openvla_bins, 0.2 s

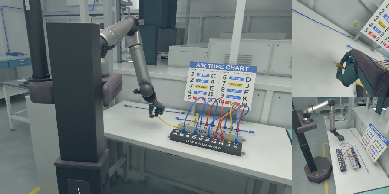R 53 129 1268, -6 95 32, 64 -21 74, 1, tips 18 35 106, 19 57 107, 6 45 62, -10 42 56, -22 42 51. Base. Camera 554, 2 -96 -29

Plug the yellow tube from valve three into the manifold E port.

144 100 103 118 138 117 0 128 128 128 128 128 128 128 128 128 128 128 128 128 128 128 128 128 128
